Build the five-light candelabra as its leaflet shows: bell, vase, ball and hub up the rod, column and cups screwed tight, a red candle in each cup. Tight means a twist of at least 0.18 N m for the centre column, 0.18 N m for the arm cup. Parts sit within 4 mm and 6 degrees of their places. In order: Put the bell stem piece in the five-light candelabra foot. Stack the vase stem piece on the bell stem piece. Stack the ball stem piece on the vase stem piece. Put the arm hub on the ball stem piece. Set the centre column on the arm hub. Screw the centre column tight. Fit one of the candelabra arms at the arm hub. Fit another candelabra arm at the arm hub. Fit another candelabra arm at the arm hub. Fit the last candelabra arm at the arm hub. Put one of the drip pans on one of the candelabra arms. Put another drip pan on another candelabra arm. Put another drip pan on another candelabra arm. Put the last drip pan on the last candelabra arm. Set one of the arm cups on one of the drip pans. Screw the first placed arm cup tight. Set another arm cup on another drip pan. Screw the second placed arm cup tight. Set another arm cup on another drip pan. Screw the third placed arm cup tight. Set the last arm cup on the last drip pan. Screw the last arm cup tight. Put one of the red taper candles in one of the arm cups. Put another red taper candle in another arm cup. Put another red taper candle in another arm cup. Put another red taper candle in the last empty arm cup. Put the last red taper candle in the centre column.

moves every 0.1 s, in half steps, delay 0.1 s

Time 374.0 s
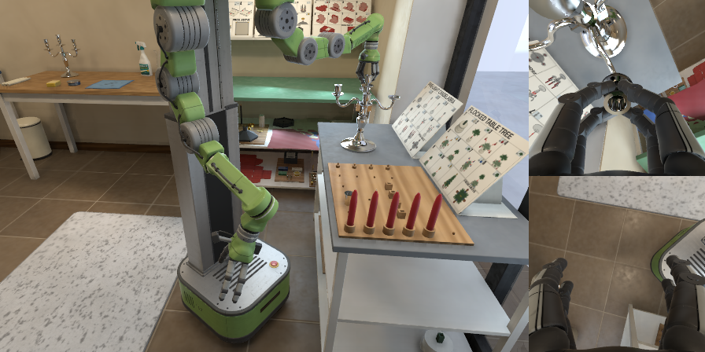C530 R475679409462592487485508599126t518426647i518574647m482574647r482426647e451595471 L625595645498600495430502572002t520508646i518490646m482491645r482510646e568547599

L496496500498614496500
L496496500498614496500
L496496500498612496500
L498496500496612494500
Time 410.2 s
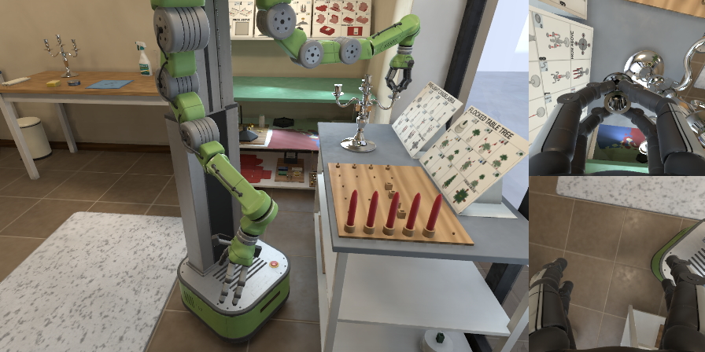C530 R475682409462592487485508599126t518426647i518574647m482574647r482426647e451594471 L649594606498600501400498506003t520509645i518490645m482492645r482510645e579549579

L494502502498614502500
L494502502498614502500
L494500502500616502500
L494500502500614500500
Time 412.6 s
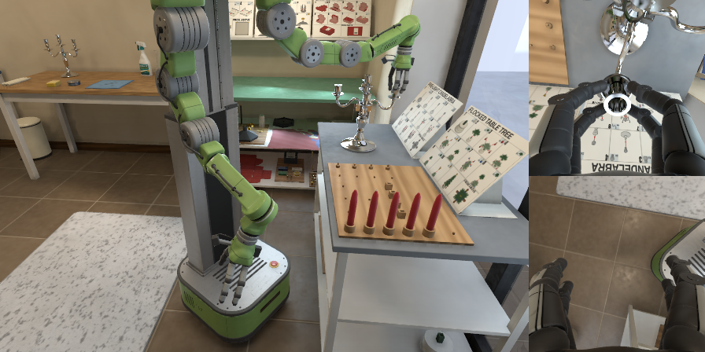C530 R475682409462592487485508599126t518426647i518574647m482574647r482426647e451594471 L648595606498600502492498600025t518520647i518480646m482480647r482521647e580552579

L496498500502386498500
L496498500500388498500
L498496500500388498500
L498496500502386498500
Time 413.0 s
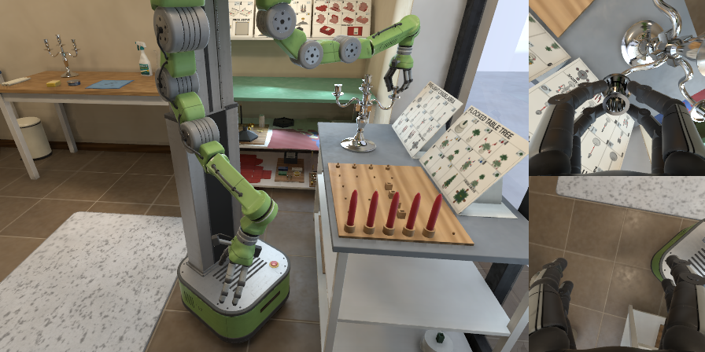C530 R475682409462592487485508599126t518426647i518574647m482574647r482426647e451594471 L648595606498600501422498562025t518520647i518480646m482480647r482521647e579548578

L496496500502386498500
L496498498502386498500
L496496500500386498500
L498496500500388498500
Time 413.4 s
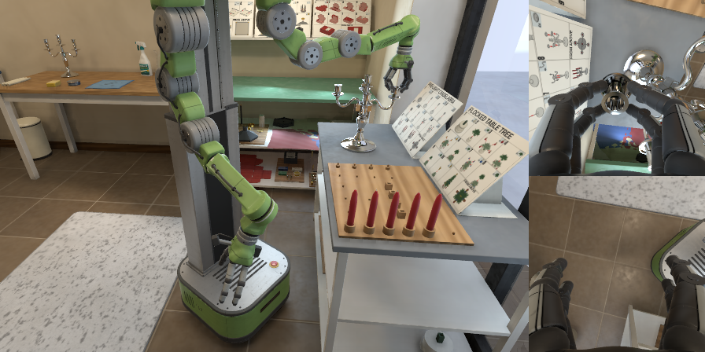C530 R475682409462592487485508599126t518426647i518574647m482574647r482426647e451594471 L648595606498600501401498485025t518520647i518480646m482480647r482521647e578543578

L496496500502388498500
L496496500502386498500
L496496500502386498500
L498496500502386498500
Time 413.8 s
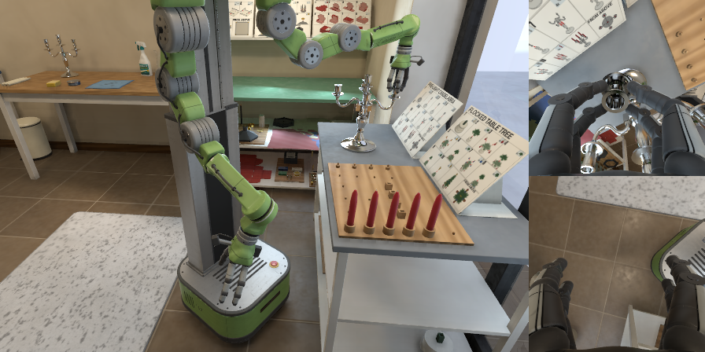C530 R475682409462592487485508599126t518426647i518574647m482574647r482426647e451594471 L648594606499600500444500417025t518520647i518480646m482480647r482521647e577537578

L498498500502388498500t500496500i500502500m500503500r500497500
L498496500500386498500t500494500i500505500m500505500r500495500
L496498500500398498500m500505500r500495500
L496496500500454500500t500494500i500505500m500505500r500495500
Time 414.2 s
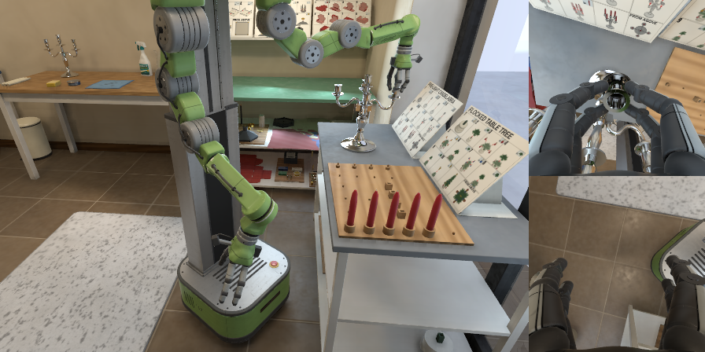C530 R475682409462592487485508599126t518426647i518574647m482574647r482426647e451594471 L648594606499600500529501404017t518516647i518483646m482483647r482517647e577534578

L496498500500520500500t500499500i500505500m500505500r500495500
L496498500500572500500i500499500m500505500r500495500
L496498500500600500500i500499500m500505500r500495500
L496498500498612502500m500505500r500499500
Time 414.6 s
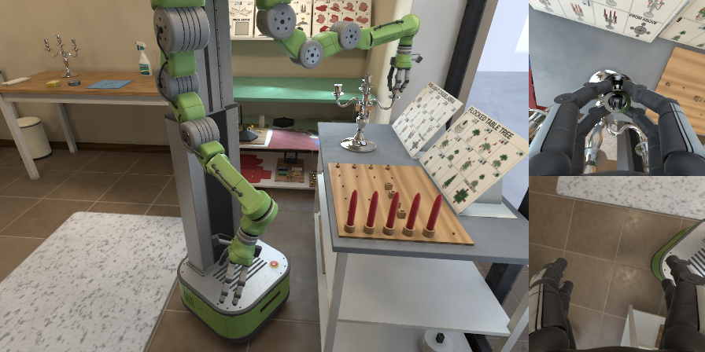C530 R475682409462592487485508599126t518426647i518574647m482574647r482426647e451594471 L648594606499600501501501400014t518515647i518485647m482488647r482513647e577535578

L496498500498614502500m500506500
L498498500498614500500m500506500
L498498498498614500500t500495498i500506498m500505498r500494498
L496498498498614502500t500490496i500513495m500511494r500486495
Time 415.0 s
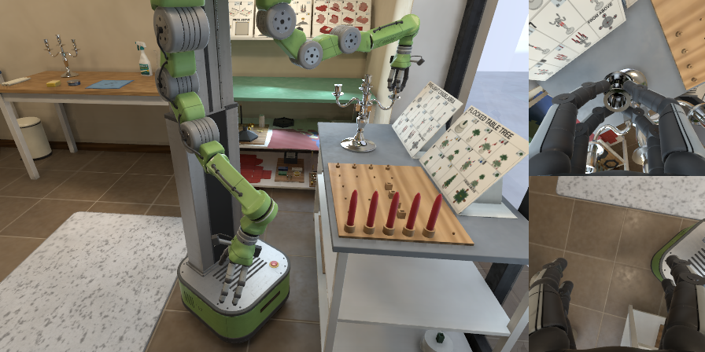C530 R475682409462592487485508599126t518426647i518574647m482574647r482426647e451594471 L648594607499600500428499431017t519516647i518483647m482492648r482512647e578539578

L496498498498614502500t500485494i500520492m500517490r500480491
L496498500498614500500t499485494i500519492m500518490
L496498500500612500500i500519492
L496498500500614500500t499486494
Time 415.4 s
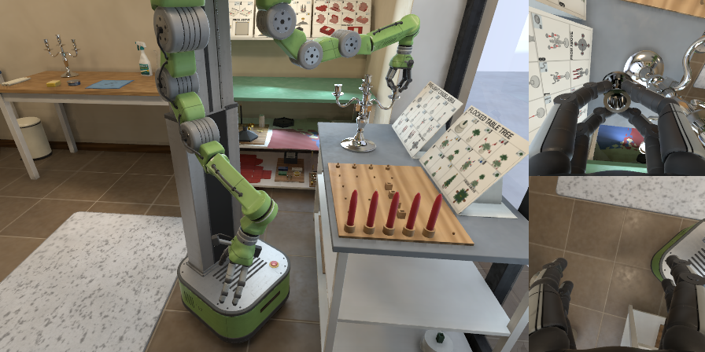C530 R475682409462592487485508599126t518426647i518574647m482574647r482426647e451594471 L648594606498600500400498506011t519513646i518486646m482495645r482507645e578543578

L496498500498614502500r500484492
L496498502498614502500
L496498502498612502500
L496498500500612500500
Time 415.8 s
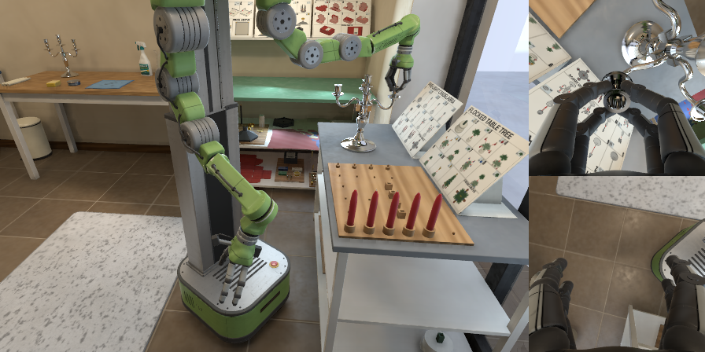C530 R475682409462592487485508599126t518426647i518574647m482574647r482426647e451594471 L648594606498600501437498577010t519512646i518486646m482495645r482506645e579546578

L496500500500614500500
L496500500500614500500
L496500500498614502500
L496500500498614502500
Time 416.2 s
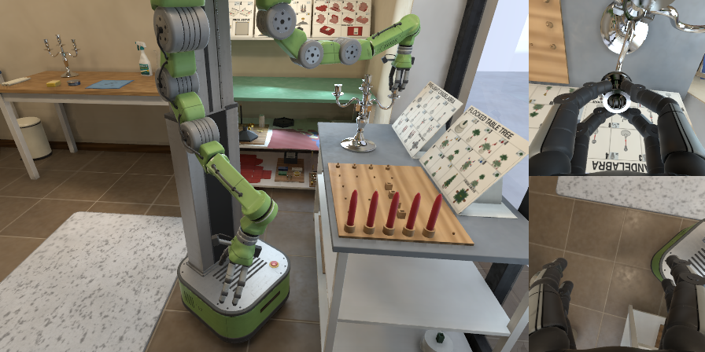C530 R475682409462592487485508599126t518426647i518574647m482574647r482426647e451594471 L648594606498600501513499599010t519512646i518486646m482495645r482506645e579550578

L496500500498614502500
L494498502500614500500
L494498500500614500500t499490496i500514494m500513494r500488494
L496500500498614500500t500497498i500505498m500504498r500496498
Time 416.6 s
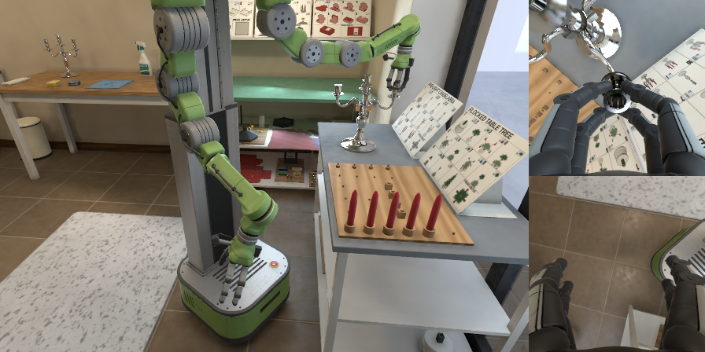C530 R475682409462592487485508599126t518426647i518574647m482574647r482426647e451594471 L648594606499600502581500558010t519512646i518486646m482495645r482506645e580552579

L496500500498606502500t500501500i500499500m500499500r500501500
L496498502500568500500t500501500i500499500r500501500
Lt500501500i500498500m500498500r500501500
L496498500500504500500t500501500i500498500m500497500r500502500
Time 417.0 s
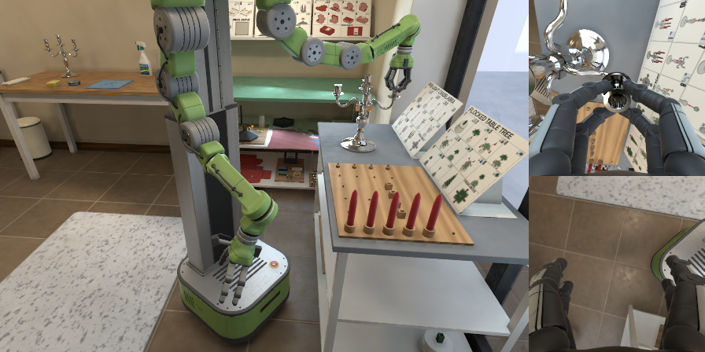C530 R475682409462592487485508599126t518426647i518574647m482574647r482426647e451594471 L648594606499600502600501501015t519515647i518484646m482494646r482508645e580554579

Lt499505499i500494500m500491500r500508500
Lt499507500i500493501m500485501r500512501
Lt499507500i500495501m500484501r500513501
Lt499503500i500499500m500491501
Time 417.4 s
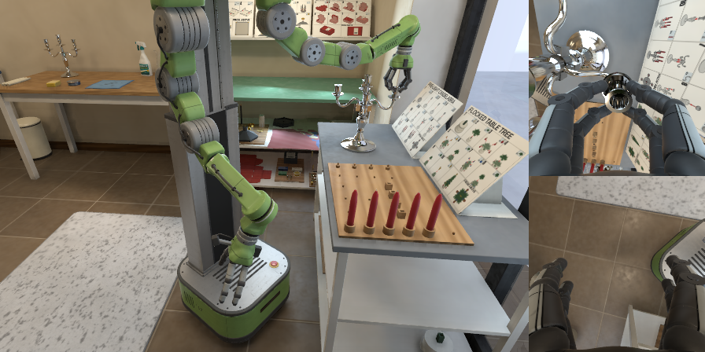C530 R475682409462592487485508599126t518426647i518574647m482574647r482426647e451594471 L648595607498600502600502501026t519521646i518479647m482484646r482516646e580555579

L496496498t500499500i500502500m500498501r500502501
L496494498t500497500r500499500
Lm500502500
hold
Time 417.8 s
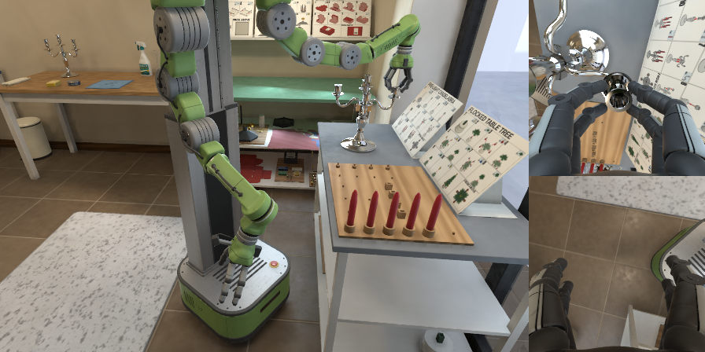C530 R475682409462592487485508599126t518426647i518574647m482574647r482426647e451594471 L648594606499600501600501501025t518521647i518479647m482479647r482521647e580555579

Lr500499500
hold
L496498500500488500500
L496498500500468498500
L496498500500438498500
L496498500502410498500
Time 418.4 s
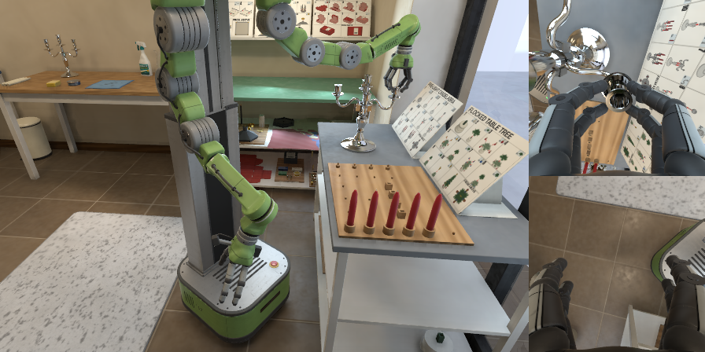C530 R475682409462592487485508599126t518426647i518574647m482574647r482426647e451594471 L648594606499600501599501511024t518520647i518480647m482480647r482520647e580554579

L496496500502394500500
L498496498502388498500
L498498500502386498500
L496498500500386498500
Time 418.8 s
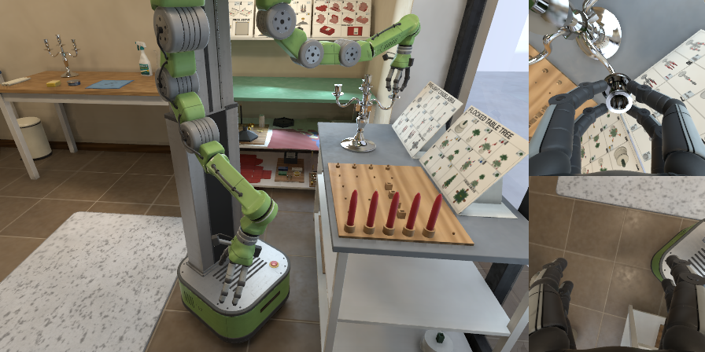C530 R475682409462592487485508599126t518426647i518574647m482574647r482426647e451594471 L648594606498600502568500574024t518520647i518480647m482480647r482520647e580551578

L496496500500386498500e500484500
L496498500502388498500
L498498500502388500500
L498498500500386500500
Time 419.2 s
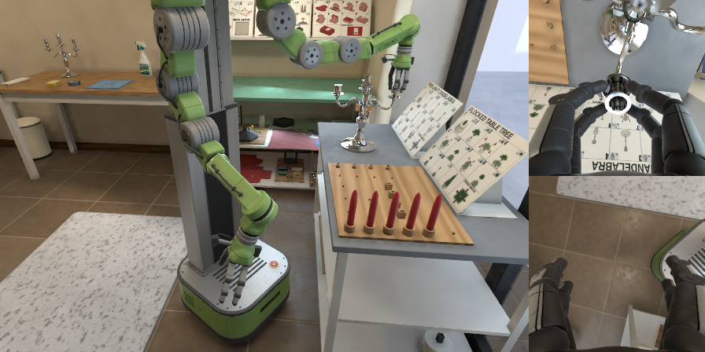C530 R475682409462592487485508599126t518426647i518574647m482574647r482426647e451594471 L648594606498600502492498600024t518520647i518480647m482480647r482520647e579548578

L498496500502386498500
L496498500502386498500e498488500
L496498498502388498500
L496498500500386498500
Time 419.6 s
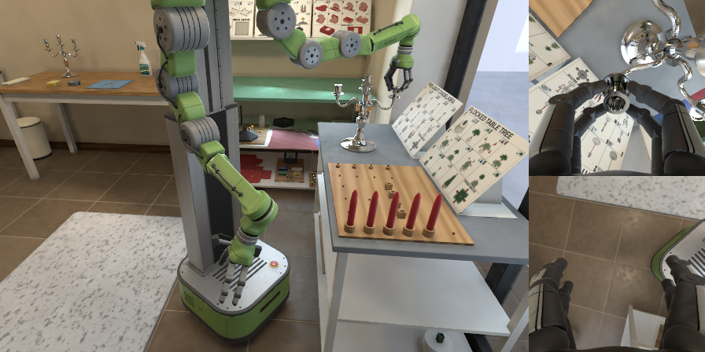C530 R475682409462592487485508599126t518426647i518574647m482574647r482426647e451594471 L648594606498600501422497562024t518520647i518480647m482480647r482520647e578543578

L496496500502386498500e496486500
L496496500502386498500e498500500
L496498500502388498500e500504500
L498498500500388498500e498502502
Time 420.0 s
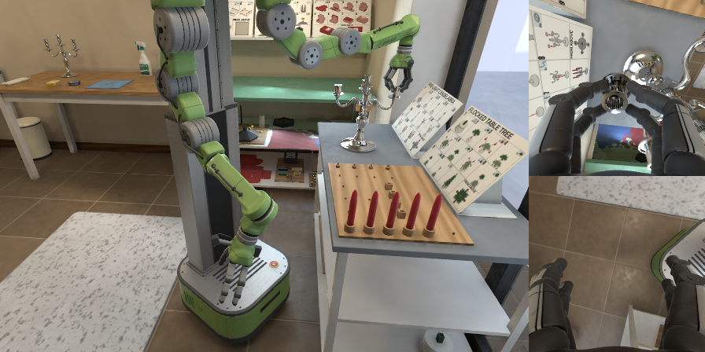C530 R475682409462592487485508599126t518426647i518574647m482574647r482426647e451594471 L648594606498600501401498485024t518520647i518480647m482480647r482520647e578541578

L498496500500386498500e498500502
L496498500502386498500e500502500
L496498500502386498500e498502500
L496498500502386498500e500500500
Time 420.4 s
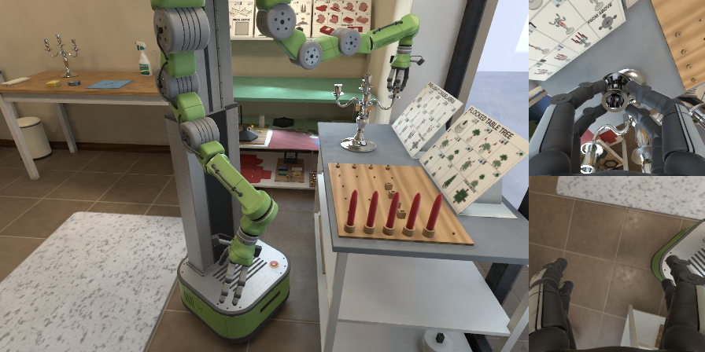C530 R475682409462592487485508599126t518426647i518574647m482574647r482426647e451594471 L648594606498600500443499418024t518520647i518480647m482480647r482520647e578541578

L498496500502386498500t500495500i500505500m500505500r500495500e500500500
L496498500502386498500e502504500
L496498500500424500500t500495500i500505500m500505500r500495500
L496496500500488500500t500495500i500502500m500505500r500495500
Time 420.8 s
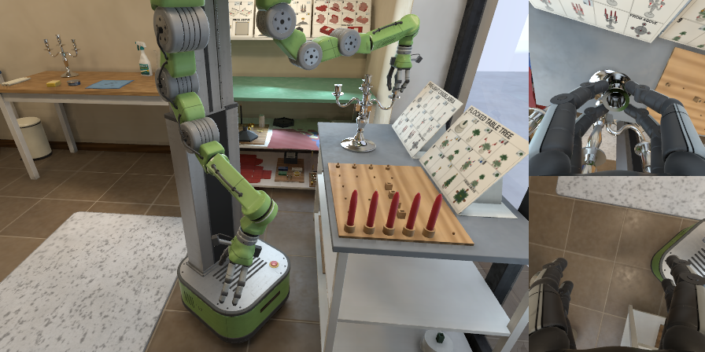C530 R475682409462592487485508599126t518426647i518574647m482574647r482426647e451594471 L648594606499600501522501402018t518516647i518483647m482483647r482517647e577542578

L496496500500548500500t500500499i500499500m500505500r500495500
L496498500498588500500t500501500i500499500m500505500r500495500
L496498500498608502500m500501500r500495500
L498498500498614502500m500499500r500495500
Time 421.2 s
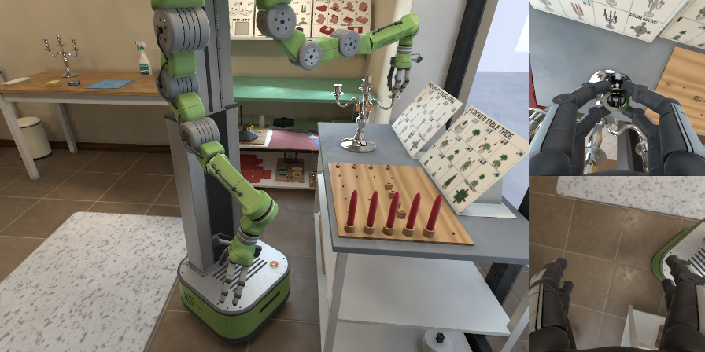C530 R475682409462592487485508599126t518426647i518574647m482574647r482426647e451594471 L648594606499600500501500400017t519515646i518483647m482488647r482512647e578543578

L498498498498614500500r500494500
Re500498500 L498498498498614500500t500496499i500506498m500505498r500496498e506524502
L496498500498614500500t500491497i500513495m500513495r500489494
L496498500498614500500t500487494i500520491m500520491r500483490
